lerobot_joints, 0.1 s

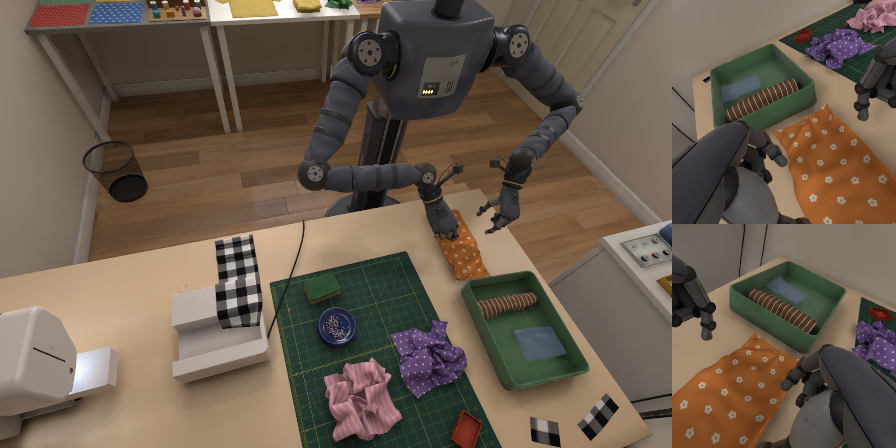R joints 41 35 -80 120 13 -66 87, 418 -3 837, -4 34 -94, 99 12 0, 40, tips 15 5 125, 15 77 126, 6 43 75, -10 40 66, -22 39 60. L joints 30 58 -65 124 26 -48 70, 424 136 840, -5 -34 -94, -99 17 0, 40, tips 15 -5 125, 15 -77 125, 6 -44 74, -10 -40 66, -21 -39 60. Torso joints 729. Base. Camera 874 -573 1677, -54 23 -81, 28 96 8
{"right_j1.pos": 41.2, "right_j2.pos": 35.3, "right_j3.pos": -80.4, "right_j4.pos": 119.8, "right_j5.pos": 12.8, "right_j6.pos": -65.7, "right_j7.pos": 87.3, "right_grip.pos": 42, "right_thumb_x.pos": 15.4, "right_thumb_y.pos": 4.8, "right_thumb_z.pos": 124.5, "right_index_x.pos": 15.3, "right_index_y.pos": 76.8, "right_index_z.pos": 125.6, "right_middle_x.pos": 6.2, "right_middle_y.pos": 43.3, "right_middle_z.pos": 74.6, "right_ring_x.pos": -9.7, "right_ring_y.pos": 40.0, "right_ring_z.pos": 66.4, "right_little_x.pos": -21.5, "right_little_y.pos": 39.0, "right_little_z.pos": 59.7, "left_j1.pos": 30.4, "left_j2.pos": 57.9, "left_j3.pos": -65.3, "left_j4.pos": 123.7, "left_j5.pos": 25.7, "left_j6.pos": -47.6, "left_j7.pos": 69.6, "left_grip.pos": 42, "left_thumb_x.pos": 15.0, "left_thumb_y.pos": -4.8, "left_thumb_z.pos": 124.5, "left_index_x.pos": 15.3, "left_index_y.pos": -76.9, "left_index_z.pos": 125.1, "left_middle_x.pos": 6.2, "left_middle_y.pos": -43.6, "left_middle_z.pos": 74.4, "left_ring_x.pos": -10.3, "left_ring_y.pos": -39.7, "left_ring_z.pos": 66.1, "left_little_x.pos": -21.1, "left_little_y.pos": -38.7, "left_little_z.pos": 59.7, "t1.pos": 728.6, "forward.pos": 0.0, "left.pos": 0.0, "turn_left.pos": 0.0}

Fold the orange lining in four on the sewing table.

{"right_j1.pos": 40.5, "right_j2.pos": 34.2, "right_j3.pos": -80.5, "right_j4.pos": 117.6, "right_j5.pos": 12.1, "right_j6.pos": -64.3, "right_j7.pos": 87.3, "right_grip.pos": 30, "right_thumb_x.pos": 15.3, "right_thumb_y.pos": 16.1, "right_thumb_z.pos": 124.5, "right_index_x.pos": 15.3, "right_index_y.pos": 73.9, "right_index_z.pos": 125.7, "right_middle_x.pos": 6.3, "right_middle_y.pos": 43.1, "right_middle_z.pos": 74.9, "right_ring_x.pos": -9.7, "right_ring_y.pos": 40.1, "right_ring_z.pos": 66.4, "right_little_x.pos": -21.4, "right_little_y.pos": 39.1, "right_little_z.pos": 59.8, "left_j1.pos": 30.0, "left_j2.pos": 55.6, "left_j3.pos": -65.6, "left_j4.pos": 121.9, "left_j5.pos": 24.3, "left_j6.pos": -47.9, "left_j7.pos": 69.7, "left_grip.pos": 30, "left_thumb_x.pos": 15.0, "left_thumb_y.pos": -16.1, "left_thumb_z.pos": 124.5, "left_index_x.pos": 15.3, "left_index_y.pos": -75.1, "left_index_z.pos": 125.3, "left_middle_x.pos": 6.2, "left_middle_y.pos": -42.9, "left_middle_z.pos": 74.4, "left_ring_x.pos": -10.4, "left_ring_y.pos": -39.8, "left_ring_z.pos": 66.1, "left_little_x.pos": -21.1, "left_little_y.pos": -39.0, "left_little_z.pos": 59.7, "t1.pos": 728.6, "forward.pos": -0.1, "left.pos": 0.0, "turn_left.pos": 0.0}
